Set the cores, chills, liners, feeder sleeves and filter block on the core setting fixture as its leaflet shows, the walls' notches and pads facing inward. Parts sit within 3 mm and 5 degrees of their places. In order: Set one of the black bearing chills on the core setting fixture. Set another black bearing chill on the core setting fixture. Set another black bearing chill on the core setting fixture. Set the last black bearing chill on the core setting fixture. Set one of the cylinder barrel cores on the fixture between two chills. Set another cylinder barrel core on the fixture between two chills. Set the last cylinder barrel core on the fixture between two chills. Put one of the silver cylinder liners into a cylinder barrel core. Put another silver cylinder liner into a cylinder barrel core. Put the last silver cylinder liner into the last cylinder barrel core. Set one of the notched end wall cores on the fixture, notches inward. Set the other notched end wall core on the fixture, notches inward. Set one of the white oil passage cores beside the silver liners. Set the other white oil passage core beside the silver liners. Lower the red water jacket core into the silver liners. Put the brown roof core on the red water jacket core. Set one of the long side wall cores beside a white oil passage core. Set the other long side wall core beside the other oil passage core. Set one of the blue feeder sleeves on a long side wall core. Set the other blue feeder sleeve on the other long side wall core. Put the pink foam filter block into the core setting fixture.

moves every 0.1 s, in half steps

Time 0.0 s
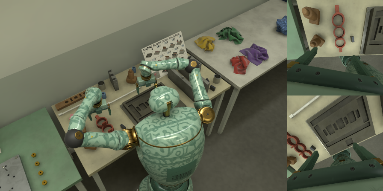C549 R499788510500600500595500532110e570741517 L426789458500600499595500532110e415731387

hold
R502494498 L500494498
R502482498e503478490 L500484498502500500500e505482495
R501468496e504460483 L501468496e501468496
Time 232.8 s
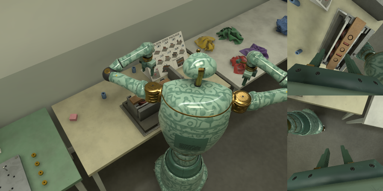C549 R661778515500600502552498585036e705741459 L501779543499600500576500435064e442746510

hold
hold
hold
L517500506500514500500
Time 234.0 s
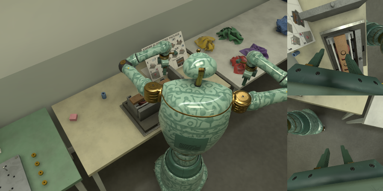C549 R661778515500600502552498585036e705741459 L532786556499600500503500400068e467752535

L589538537502570498500
L589542535502570498500e587548532
L589546535502568500500
L587550536502568500500e593550517
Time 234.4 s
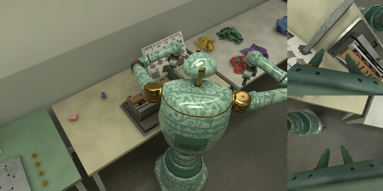C549 R661778515500600502552498585036e705741459 L552795564499600500453500412068e486762542

L581554534502564498500e585552506
L568554532504554498500
L558554525504546498500
L538548515502530500500
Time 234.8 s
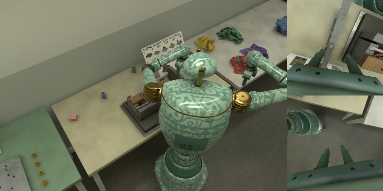C549 R661778515500600502552498585036e705741459 L567807571500600500421501438068e503773542

L519540510502516500500
L507522505
L500510502502502500500
L500502500502502500500
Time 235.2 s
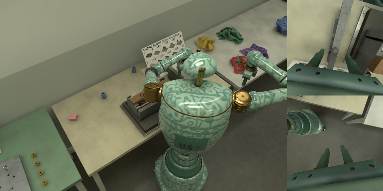C549 R661778515500600502552498585036e705741459 L570812572500600501417501444068e507777541

hold
hold
hold
L498514498
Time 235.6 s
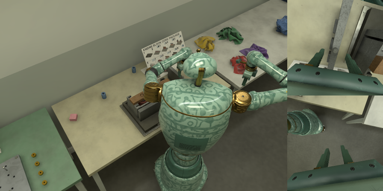C549 R661778515500600502552498585036e705741459 L570813572500600501416501445068e507778540

L498532500498502500500
L500546500
L500552500e509542479
L500552498
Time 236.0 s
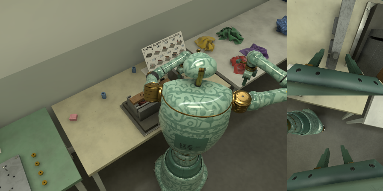C549 R661779515500600502552498585036e705741459 L570823572500600500416500446068e509784537

L500548498
L500538498
L500528500
L498514500
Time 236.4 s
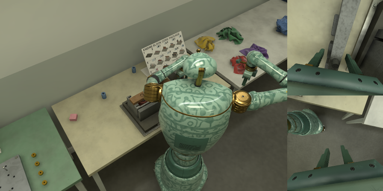C549 R661778515500600502552498585036e705741459 L570831572500600500416500446068e510789534

hold
hold
L500498500500500500460
L500498500500500500460
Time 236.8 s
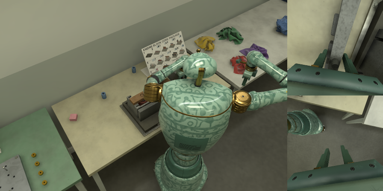C549 R661778515500600502552498585036e705741459 L570831572500600500416501446050e510790534

L500500498500500500466
L500500498
hold
hold
L500480498
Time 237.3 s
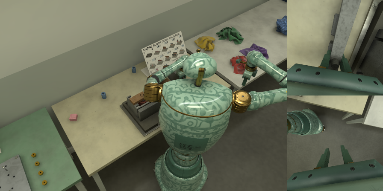C549 R661779515500600502552498585036e705741459 L570831572500600500416500445028e510790534

L500458498
L502426502
L504400500
L498374498504504498500
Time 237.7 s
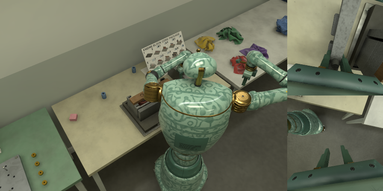C549 R661779515500600502552498585036e705741459 L569818571499600499416499446028e508783538

L488368498504510498500
L473372495504518498500e457412529
L460386489504524498500e444414521
L448398484504530498500e435418512
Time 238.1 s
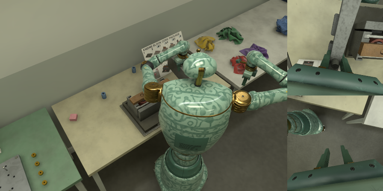C549 R661779515500600502552498585036e705742459 L562796570499600500409499459028e500765544

L441408481502534498500e428424501
L437420482502536498500e429426495
L439432481502534498500e428436487
L437442480502534498500e431450482
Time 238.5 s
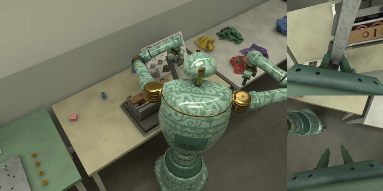C549 R661779515500600502552498585036e705741459 L549784566500600499401500486028e486752544

L437446480502536498500e431456476
L437454480502536500500e438464475
L437458480502534500500e436466470
L437464480502534500500e435470466
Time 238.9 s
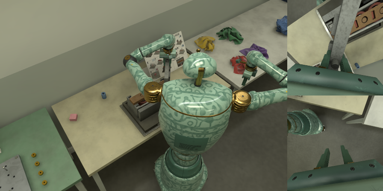C549 R661779515500600502552498585036e705741459 L535778562500600499401500514028e472746538

L437468482502534498500e439474463
L437474480502534498500e441486461
L437478480502534500500e442490459
L437484480502534500500e446490456
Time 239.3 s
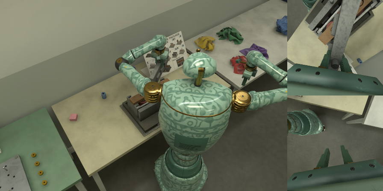C549 R661779515500600502552498585036e705741459 L523776558500600500407500538028e460744530

L437486480500534500500e446498454
L437492480500534500500e450508454
L437502480500534500500e454512451
L437510480502534500500e455516447
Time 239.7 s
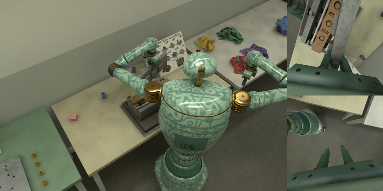C549 R661778515500600502552498585036e705741459 L509778555501600500422501562028e449747520

L437520478500532502500e457518445
L439540479498532502500e458518441
L445560483498528502500e465514442
L460576485498518502500
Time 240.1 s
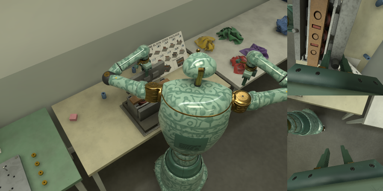C549 R661778515500600502552498585036e705741459 L495792551501600501442500581027e440752507

L476584489496508502500
L491580491496502502500
L497570494
L500550496
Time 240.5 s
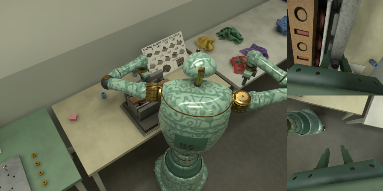C549 R661778515500600502552498585036e705742459 L493812550501600500444500583028e438756502

L500532496498500502500
L502510498
L504496498
hold
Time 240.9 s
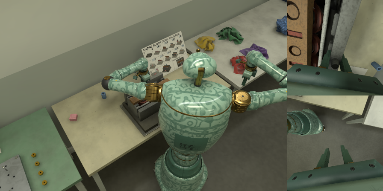C549 R661778515500600502552498585036e705741459 L493816550500600500444501583028e439759502

hold
hold
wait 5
L503488494
L503490490500498498500
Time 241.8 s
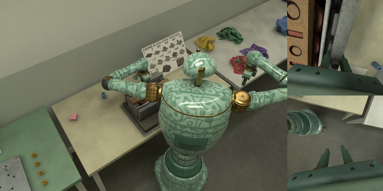C549 R661778515500600502552498585036e705741459 L494816550501600500444500583028e439759502

L503496490
L499500494
L502504498
L502506498
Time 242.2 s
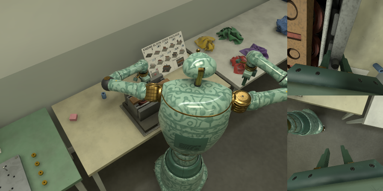C549 R661778515500600502552498585036e705741459 L494820549501600500443501582028e439759501

L502508498
L501508496
L502502498500500500500
L502492498
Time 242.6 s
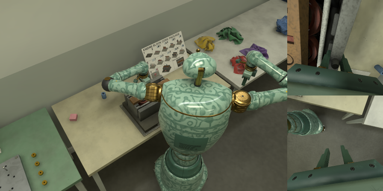C549 R661779515500600502552498585036e705742459 L494824549501600500444501583028e439760501

hold
hold
L502498498500500500515
L502498498500500500508
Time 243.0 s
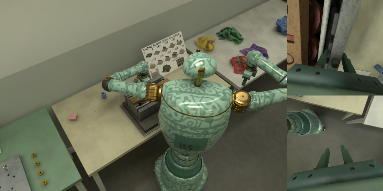C549 R661778515500600502552498585036e705741459 L494823549501600500443500582043e439760502

L501496496
L500482498
L498462498
L498442500500498500500
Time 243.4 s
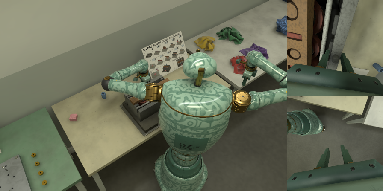C549 R661779515500600502552498585036e705742459 L494817549501600500443501582036e439759501

L498430502500494500528
L497440510502480500500
L493458523504466500500
L490472533506450499500
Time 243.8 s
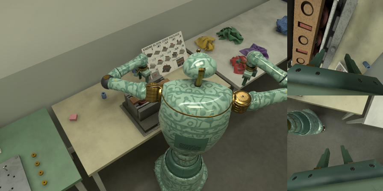C549 R661779515500600502552498585036e705742459 L493806552501600503429499570064e438756502

L487480540510438497500
L485486544510434497500
L484490546509432495500
L486494546511432495500
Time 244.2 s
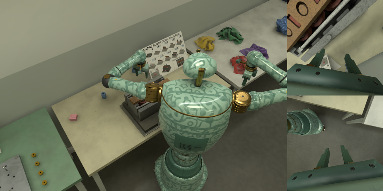C549 R661779515500600502552498585036e705742459 L490804562501600510404498527064e439756504

L486496546513430492500
L487498544511430491500
L485498544511432491500
L486500546513432488500
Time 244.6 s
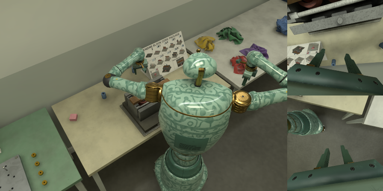C549 R661779515500600502552498585036e705742459 L487803572500598518403505476064e441757506

L486502546513432488500
L486504546512432486500
L486504546512432484500
L486504546512432482500
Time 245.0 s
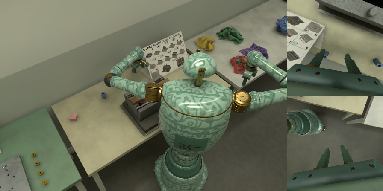C549 R661779515500600502552498585036e705742459 L484805582499597526429518432064e442758509

L488506546512432482500
L488506546512432480500
L488508546511434478500
L485508544513434478500
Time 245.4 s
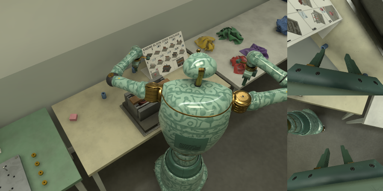C549 R661779515500600502552498585036e705741459 L481806593499594533474531409064e445760512

L485508544513434478500
L486510546513434476500
L488512546513436474500
L488512546513436472500
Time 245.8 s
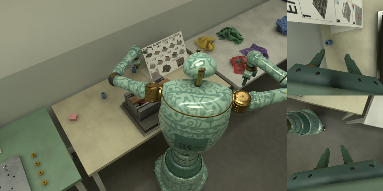C549 R661779515500600502552498585036e705741459 L478809603498592540526539412064e448763515

L486512546513436472500
L486512546512438470500
L488514546512438468500
L488516546514438468500
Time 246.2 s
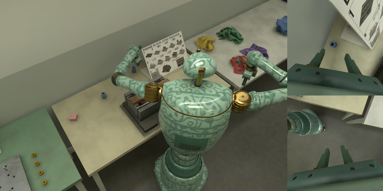C549 R661778515500600502552498585036e705741459 L475812613497588547571534439064e452767519

L486516546514440468500
L486518546514440466500
L486522546512442466500
L487524542512446466500e524512517
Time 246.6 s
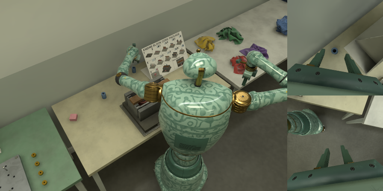C549 R661778515500600502552498585036e705741459 L472816622497585552595519474064e457770523

L489524538512450468500e524510517
L492526529509462477500
L496526519506476485500
L497516508505488491500
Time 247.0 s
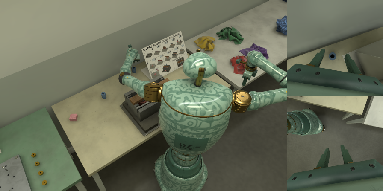C549 R661779515500600502552498585036e705741459 L470822629497582557600501505064e462773526

L498506502
hold
L500500500
hold
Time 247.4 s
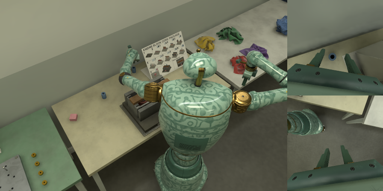C549 R661778515500600502552498585036e705741459 L470823629497582557600500505064e463773526

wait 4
L500500500
hold
hold
hold
L498512500
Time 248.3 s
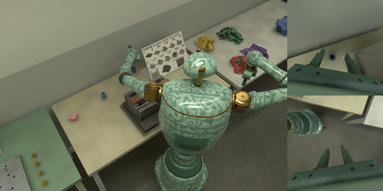C549 R661778515500600502552498585036e705741459 L470823630497582557600500505064e463773526

L496528500500500498500
L498542500
L498548500
L500554498
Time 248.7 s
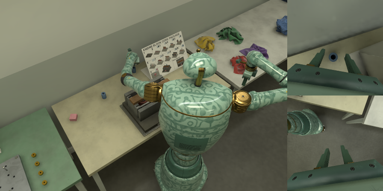C549 R661778515500600502552498585036e705741459 L470833630498582557600499505064e466776527

L500556498
L500552500
L500544500
L500534498
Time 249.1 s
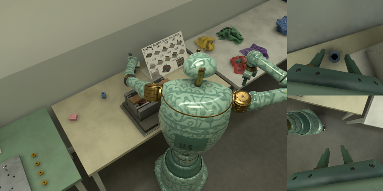C549 R661778515500600502552498585036e705741459 L470843630498582557600499505064e470780528

L498526498
L500514498
hold
hold
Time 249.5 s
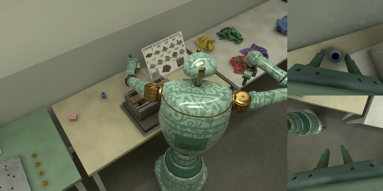C549 R661778515500600502552498585036e705741459 L470846630498582557600499505064e472781528

L500498500500500500460
hold
hold
hold
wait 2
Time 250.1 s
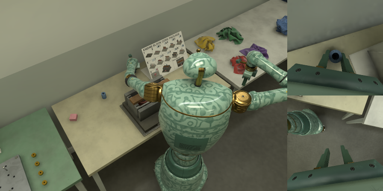C549 R661778515500600502552498585036e705741459 L470846630498582557600499505035e472781529

L500478498
L500452498
L498430498
L500418500
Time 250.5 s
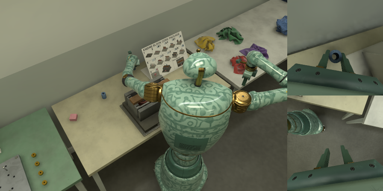C549 R661778515500600502552498585036e705741459 L469835630498582557600499505035e468779527

L500406500
L500396500e470458500
L500390500
L500392500
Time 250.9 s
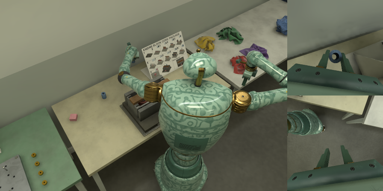C549 R661778515500600502552498585036e705741459 L469813630497582557600499505035e461771526

L500390500
L502392500
L509392495
L519396490498504500500
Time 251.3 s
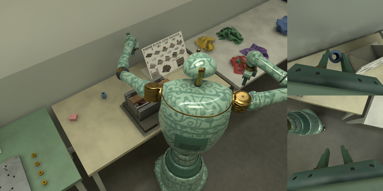C549 R661778515500600502552498585036e705741459 L471790629498582557600499505035e460763528

L540406479498510500500
L561420468500514500500
L578446460500518500500
L589468453498522498500
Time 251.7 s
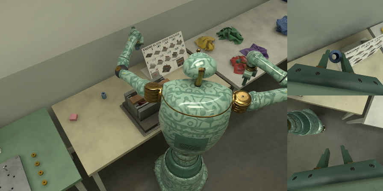C549 R661778515500600502552498585036e705741459 L482777623502582557600500496035e458758528

L595494450498524498500
L597514450498524500500e493506493
L595532450498522500500
L589542453500522498500
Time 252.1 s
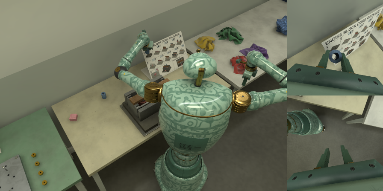C549 R661779515500600502552498585036e705742459 L504780611512582555597501477035e457759526

L574552461500518498500
L557558469498514498500
L538554479498510498500
L521544489
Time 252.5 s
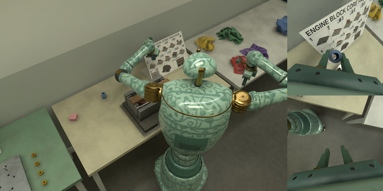C549 R661778515500600502552498585036e705742459 L515791605518583553595500469035e457765525

L507526495500502500500
hold
hold
hold
B499502502
